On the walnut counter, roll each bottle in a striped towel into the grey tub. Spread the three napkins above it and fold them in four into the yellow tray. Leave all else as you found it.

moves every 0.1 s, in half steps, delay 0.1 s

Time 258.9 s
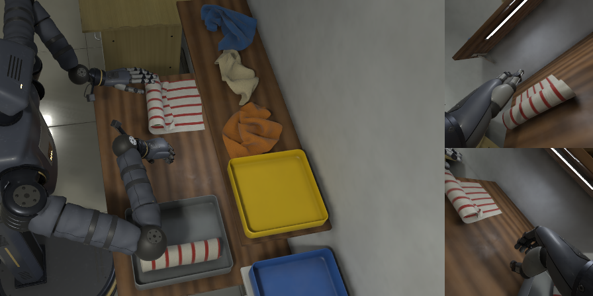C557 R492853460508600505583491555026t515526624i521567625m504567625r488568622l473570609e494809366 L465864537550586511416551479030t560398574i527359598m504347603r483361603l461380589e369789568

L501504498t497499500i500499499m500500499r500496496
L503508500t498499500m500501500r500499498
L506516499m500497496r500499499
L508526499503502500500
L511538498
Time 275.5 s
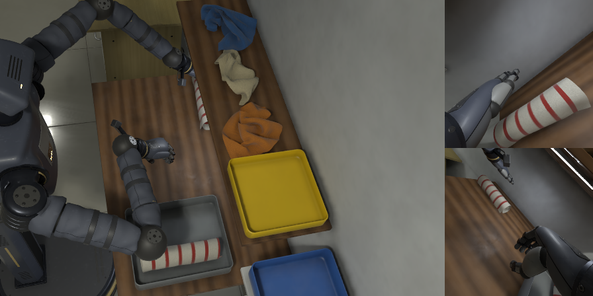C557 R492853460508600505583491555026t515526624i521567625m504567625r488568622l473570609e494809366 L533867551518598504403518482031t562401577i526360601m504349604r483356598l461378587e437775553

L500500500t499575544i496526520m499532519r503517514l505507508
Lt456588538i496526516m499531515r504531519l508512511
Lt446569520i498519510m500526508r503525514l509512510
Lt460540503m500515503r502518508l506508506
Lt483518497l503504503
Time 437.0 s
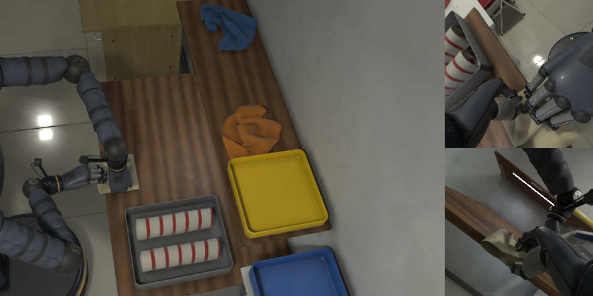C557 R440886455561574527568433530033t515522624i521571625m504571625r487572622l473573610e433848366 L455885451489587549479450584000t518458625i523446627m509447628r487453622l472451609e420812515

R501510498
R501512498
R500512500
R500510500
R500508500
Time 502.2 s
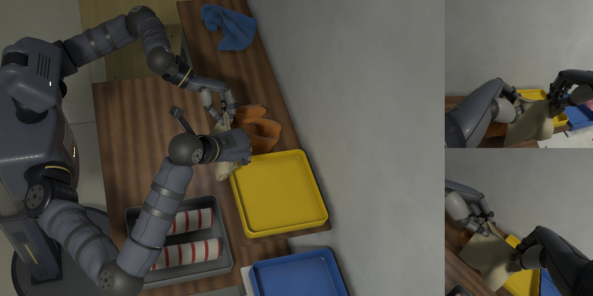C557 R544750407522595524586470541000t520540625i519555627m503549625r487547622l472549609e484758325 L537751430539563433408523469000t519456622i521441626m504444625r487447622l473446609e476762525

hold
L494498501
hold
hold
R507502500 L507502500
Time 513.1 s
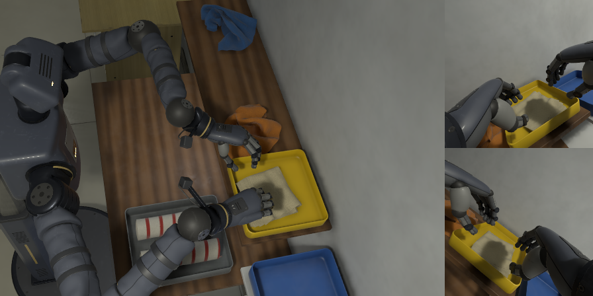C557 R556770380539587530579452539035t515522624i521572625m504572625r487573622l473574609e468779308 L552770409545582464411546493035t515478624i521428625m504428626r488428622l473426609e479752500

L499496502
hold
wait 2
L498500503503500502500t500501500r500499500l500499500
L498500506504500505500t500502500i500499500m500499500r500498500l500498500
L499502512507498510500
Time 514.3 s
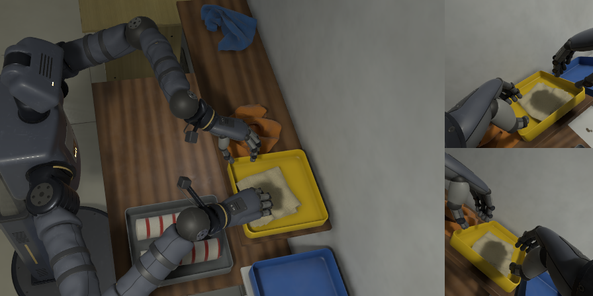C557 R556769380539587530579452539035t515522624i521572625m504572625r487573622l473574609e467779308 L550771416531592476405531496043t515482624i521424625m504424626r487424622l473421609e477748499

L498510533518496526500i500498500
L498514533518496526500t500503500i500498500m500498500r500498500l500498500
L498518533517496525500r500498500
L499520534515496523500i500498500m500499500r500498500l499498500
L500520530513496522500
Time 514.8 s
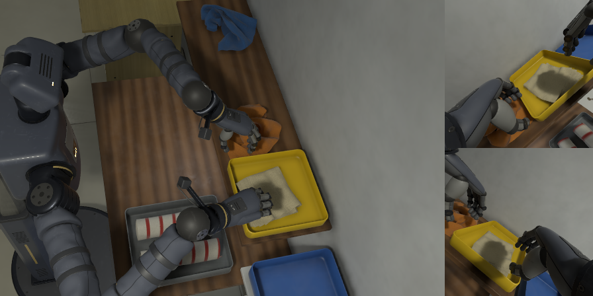C557 R556769379539587530579452539035t515522624i521572625m504572625r487573622l473574609e467779308 L549775426509599493400509496049t515486624i521421625m504421626r487420622l473419609e477748495

L499520524511496518500l500499500
L499514514506496512500
L500508510504498508500
L501504506
hold
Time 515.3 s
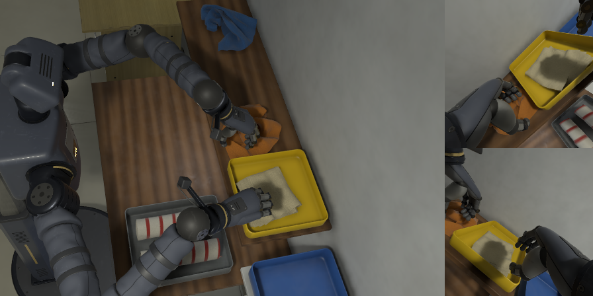C557 R556769379539587530579452539035t515522624i521572625m504572625r487573622l473574609e467779308 L548779431496600500400496494051t515486624i521420625m504420626r487420622l473417609e478750492

hold
hold
hold
L500504500
L500510500
L502518501
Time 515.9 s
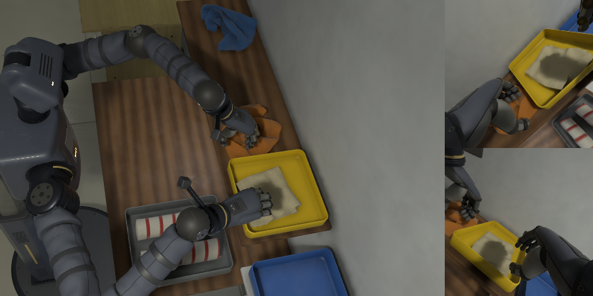C557 R556769379539587530579452539035t515522624i521572625m504572625r487573622l473574609e467779308 L549780431496600500400496494051t515486624i521420625m504420626r487420622l473417609e478750492

L503526500e501504506
L503530500500498500500
L503532500
L503532500
L501530498500500497500
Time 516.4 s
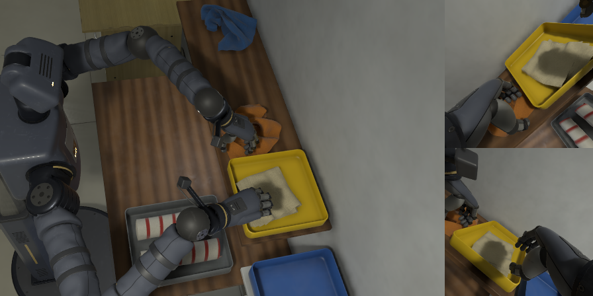C557 R556769379539587530579452539035t515522624i521572625m504572625r487573622l473574609e467779308 L549787430496600500400496493051t515486624i521420625m504420626r487420622l473417609e479752493

L503520500
L500514500
hold
hold
L500500500
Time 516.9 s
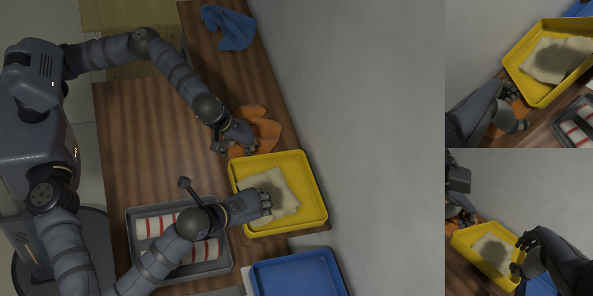C557 R556769379539587530579452539035t515522624i521572625m504572625r487573622l473574609e467779308 L550791430497600500400497493051t515486624i521420625m504420626r487420622l473417609e480754495

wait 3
L500504500499500502500
L500510500
L500514500500502503500
L499514502m500499500
L499516502
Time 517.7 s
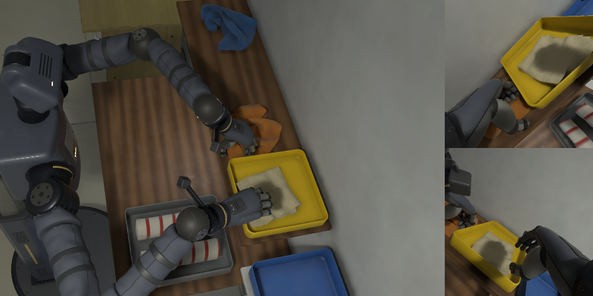C557 R556769379539587530579452539035t515522624i521572625m504572625r487573622l473574609e467779308 L550792430497600500400497494051t515486624i521420625m504420625r487419622l473417609e481755495

hold
hold
hold
L498516499
L493516500m501499500
L487516498
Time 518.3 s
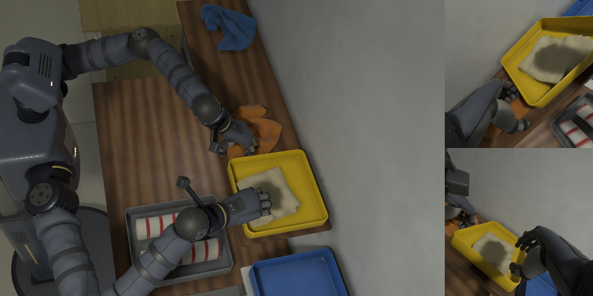C557 R555769379539587530579452539035t515522624i521572625m504572625r487573622l473574609e467779308 L549792430498600500400498494052t515486624i521419625m504420625r487419622l473417609e480755495

R503500500 L485514497i499503500
L484514495
L484514495i500506501
L484514495i500506501m499500501
L484514495i501508501
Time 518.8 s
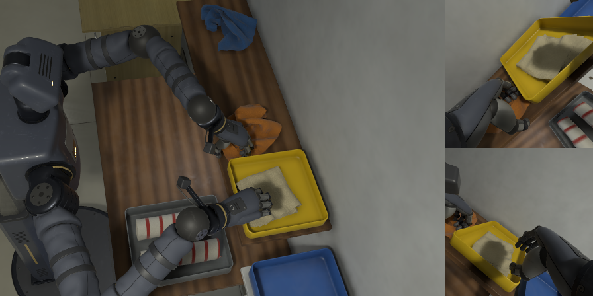C557 R556769379539587530579452539035t515522624i521572625m504572625r487573622l473574609e467779308 L546792429498600500400498493054t515486624i520415626m505419625r487419622l473417609e480754497

L484514495i501509500m499501500
L482514497i501509500
L482514497i500508499m500501500
L484514495
L485516497500500503500
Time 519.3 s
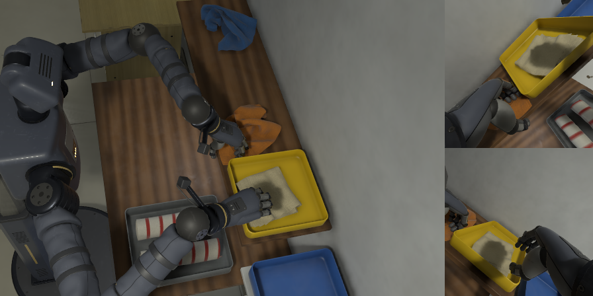C557 R556769379539587530579452539035t515522624i521572625m504572625r487573622l473574609e467779308 L542792428498600500400498493050t515486624i521422625m504420625r487419622l473417609e480753498

L487516498500500500500
L486516499501500496500
L486516499502500494500i501502500
L486516499502500491500i501501500m501501500
L486516499503500490500
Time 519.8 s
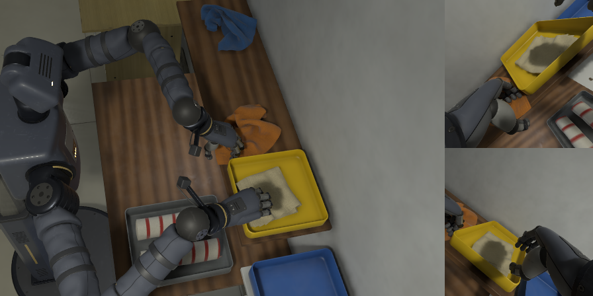C557 R556769379539587530579452539035t515522624i521572625m504572625r487573622l473574609e467779308 L540793428505600500400505493050t515486624i521423625m504419625r487419622l473417609e479753500

L487518500501500488500i500501500
L488518499502500487500m500502501
L487518500502500484500i499502501
L487518500502500484500
L489520502502500484500m500504500
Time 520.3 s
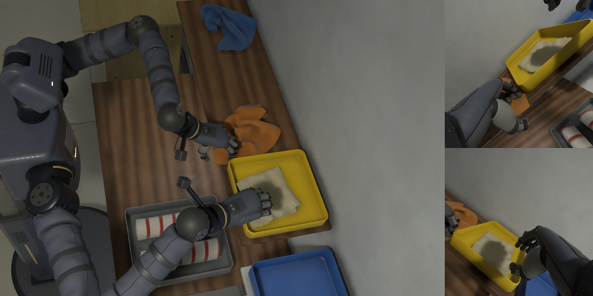C557 R556769379539587530579452539035t515522624i521572625m504572625r487573622l473574609e467779308 L537794428523597501403523493053t515486624i521419626m504417626r487419622l473417609e478751504

L490520500502500484500m500505500
L490520500503500482500i500504499
L489520502501500481500m500506499
L490520500501500481500
L492520501501500481500m500507499
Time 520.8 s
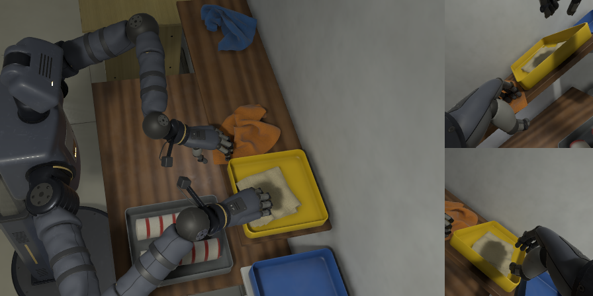C557 R556769379539587530579452539035t515522624i521572625m504572625r487573622l473574609e467779308 L535796428542591502409542494053t515486624i521419625m504418625r487419622l473417609e477750504

L492520501501500481500
L493520502501500481500m499507500
L494520501503500482500i500505500
L494520501503500482500m500508499
L496520502502500484500
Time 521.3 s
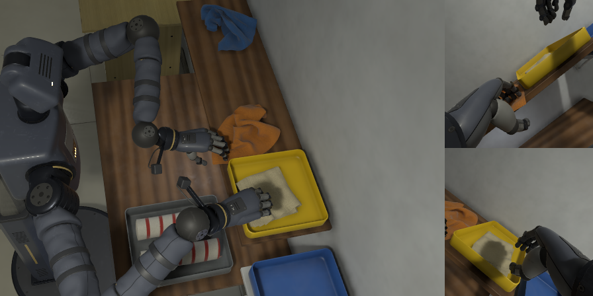C557 R556769379539587530579452539035t515522624i521572625m504572625r487573622l473574609e467779308 L534798428559580504420559494053t515486624i521418625m504418626r487419622l473417609e478751502

L496520502502500484500m500509499
L496520502502500484500i499506500m500509499
L496520502501500486500
L498518503501500488500i499507499m500510498
L499518502502500491500
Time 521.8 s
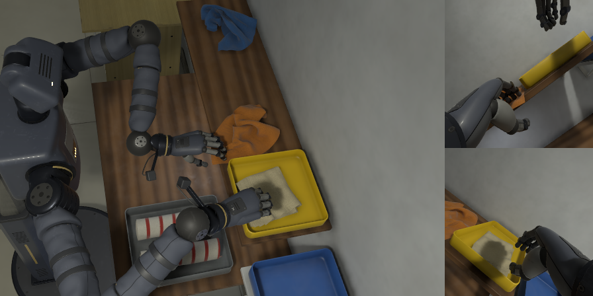C557 R556769379539587530579452539035t515522624i521572625m504572625r487573622l473574609e467779308 L534799428571570504430571495053t515486624i521418626m504418626r487419622l473417609e479753500

L500518503502500491500i500508499
L500518503500500493500m501510498
L498518503501500496500i500508500
L499516502
Li499509500
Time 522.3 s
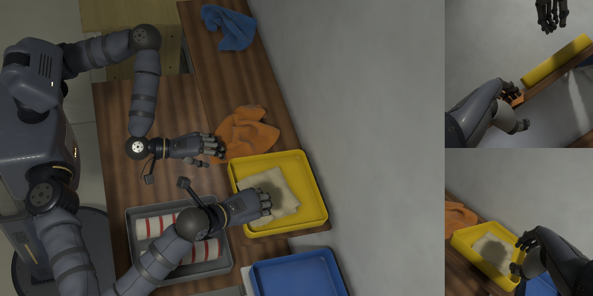C557 R556769379539587530579452539035t515522624i521572625m504572625r487573622l473574609e467779308 L534800428578563505437578496053t515486624i521418625m504418625r487419622l473417609e480754498

Lm500511498
Li499510499
L502512501t501497500i500504500m500503500r500504500l500504500
L503512502t501489499i500506500m500504500e505512506
L505510504t501482497i500510499m500505499r500504500e507520510
L506508502t502477495i500515498m500508499r500504500l500502500e508522513
L508506503t501486497m500509499r500505500l500503500e506520512
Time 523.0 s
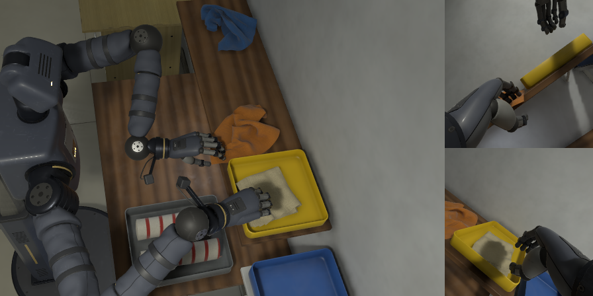C557 R556769379539587530579452539035t515522624i521572625m504572625r487573622l473574609e467779308 L534800428577563505437578496034t516468622i521420625m504420625r487422622l473421609e481757499

L506506502t501489497i500516498m500510499r500506500l500505500e506518509
L506508502t499509503i500502500m500500501r500502500l500502500e507522510
L504508501t499502502i500506500m500502500r500502500l500501500e507522510
L506508502t499508503i500502500m500501500r500502500l500501500e506522509
L509506502t500495499i500507499m500504499r500503500e506520509
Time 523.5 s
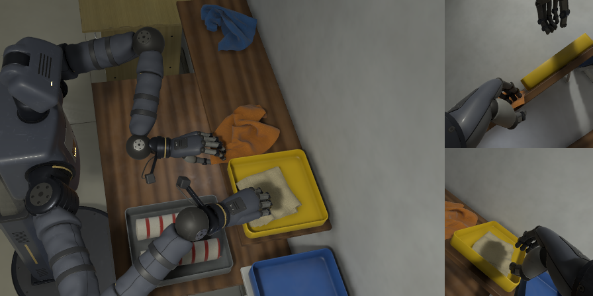C557 R555769379539587530579452539035t515522624i521572625m504572625r487573622l473574609e467779308 L535799428577564505437577496028t516466623i521423625m504423625r487426622l473425609e482761502

L509504502t499506502i500499500m500507500r500506500l499505500e506520509
L508502503t499504501i500501500m500500501r500502500l499500500e504518511
L506502502t500497499i500504500m500501500r500501500l499500500e503514510
L504500501t500501500i500507500m500499500r500506500l500505500e502508504
L502498501t500500501i500511500l500505500
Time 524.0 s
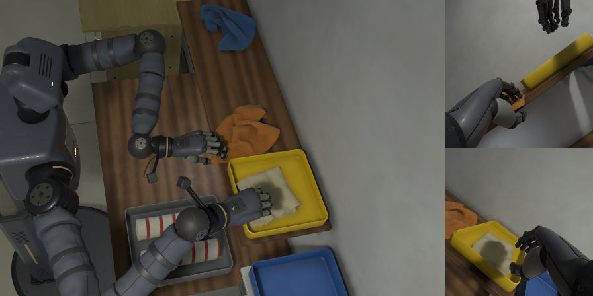C557 R556769379539587530579452539035t515522624i521572625m504572625r487573622l473574609e467779308 L536798429577564505436577496026t515467623i521426625m504425625r487428622l472427609e483764503

L500496500i500511500r500506500l501505500
L498496499t500499501i500507500r500507499l500505500
L498496499t500497500i500499499r500507499l500505500
L498496499t500496500r500506499l500505500
L498494499t500496500r501506500l500505500
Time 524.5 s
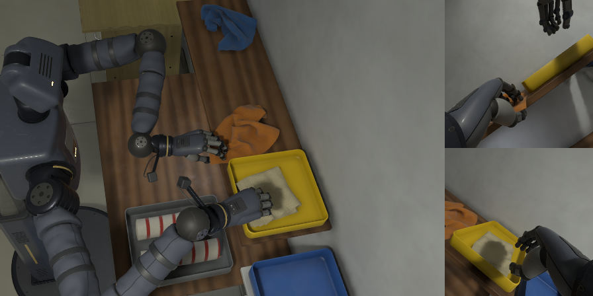C557 R556769379539587530579452539035t515522624i521572625m504572625r487573622l473574609e467779308 L536797428576564505436577496024t515466624i521430625m504424625r487437622l472437609e483764503

Lt500497499i499503500m500501500r501496500l500494500
L500496500t501489496i499509499m500504500
Lt502480491i499514497m500507498l500494500
Lt502480491i500512496m500507498r500499500
Lt501488495i500507498r500501500l500501500
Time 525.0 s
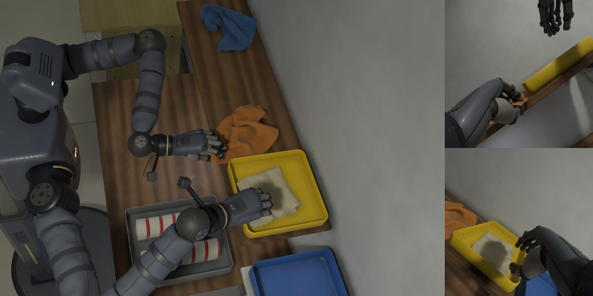C557 R556769379539587530579452539035t515522624i521572625m504572625r487573622l473574609e467779308 L536796428576564505436577496003t516453620i521439624m504431624r488433622l472432609e483764503

Lt500496499i500504500m500500501
Lt500502501i500502500m500498501r500501500
Lt499506502i500500501m500497501r500502500l500502500
hold
Lt500503502m500500501
hold
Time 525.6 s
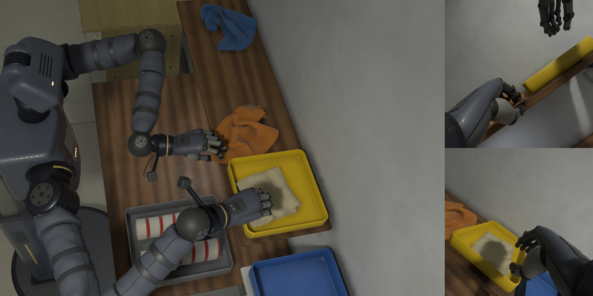C557 R556769379539587530579452539035t515522624i521572625m504572625r487573622l473574609e467779308 L536796428576564505436577496008t516457622i521438625m504430625r488436622l472434609e483764503

Li500500499
Lt500499500i500501499r500501500l500501500
Lm500501500r500502500
Li500501500l500501500
hold
L502502501
Lt500499500
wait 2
L502498501l500501500
L500494500
L500492500
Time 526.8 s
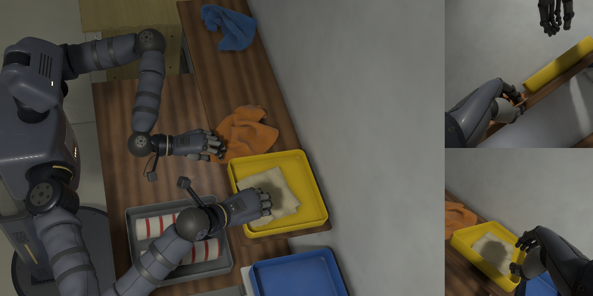C557 R556769379539587530579452539035t515522624i521572625m504572625r487573622l473574609e467779308 L536796428576564505436576496007t516457623i521439624m504431625r488438622l473436609e483764504

L497492500t500498499i500501500
L497494500
L499496502
L500496500t500499500i500501500m500501500
L500498500t500498499m500501499
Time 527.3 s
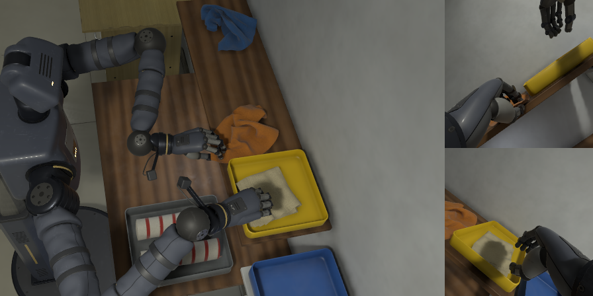C557 R556769379539587530579452539035t515522624i521572625m504572625r487573622l473574609e467779308 L536794428576564505436577496005t516455622i521440624m504431625r488438622l473436609e483763504

Lt500497499i500502499m500501499
Lt500499500i500501500r500501500
hold
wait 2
L498498499l500501500
L496494499
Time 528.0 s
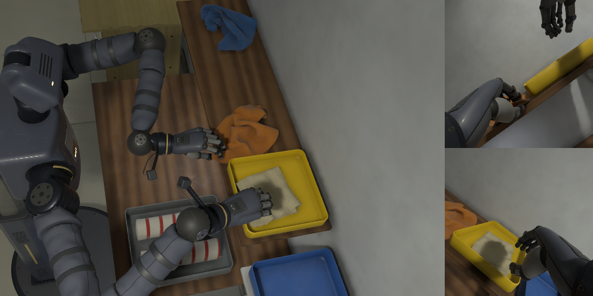C557 R556769379539587530579452539035t515522624i521572625m504572625r487573622l473574609e467779308 L536794428576564505436577496003t516455622i521440625m504432624r488439622l473436609e483763504

L496492499
L497492500t500498499i500502499m500501500
L497492500t500497499
L497492500t500496498i500503499
Lt500495498m500501500
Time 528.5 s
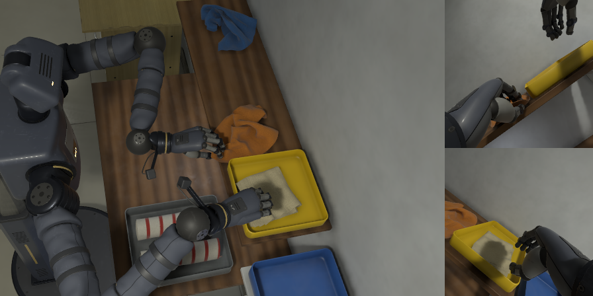C557 R556769379539587530579452539035t515522624i521572625m504572625r487573622l473574609e467779308 L535792428576564505436577496002t516454622i521440624m504433624r488439622l473437609e482762504

Lt501494498i500504499
Lt501494498
hold
Lt501494498i499505499m500501500
Lr500501500
Ll500501500
Lt501493497i500506498m500501500
Lr500501500l500501500
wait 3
R502500501
R503500502 L503500500 B499500500
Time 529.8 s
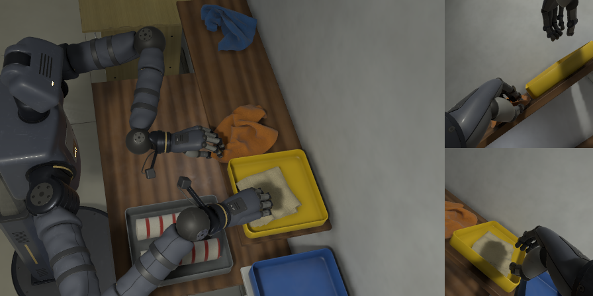C557 R556769379539587530579452539035t515522624i521572625m504572625r487573622l473574609e467779308 L535792428576564505436577496001t516453622i521440625m504435624r488441622l473438609e482762504

R506500502 L506500502 B497500500
R506498502 L508500503 B496500500
R508498503 L508498503 B495500500
R510498503 L510498503e498494503 B494500500
R515500503 L514500505 B492500500
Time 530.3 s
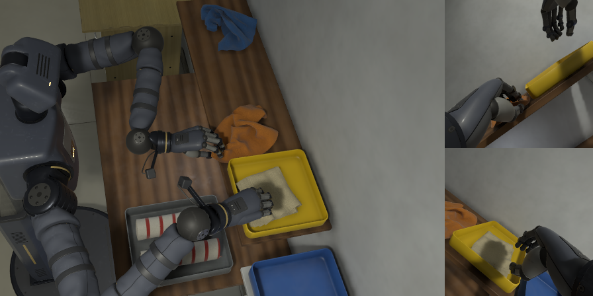C557 R556769379539587530579452539035t515522624i521572625m504572625r487573622l473574609e467778309 L535792428576564505436576496001t516453622i521440625m504435624r488441622l473438609e480762504

R516500505 L516498505 B491500500
R516500505 L516498505 B491500500
R518498506 L518498506 B490500500
R521500508 L522500507 B489500501
R524500508 L524500508 B487500501
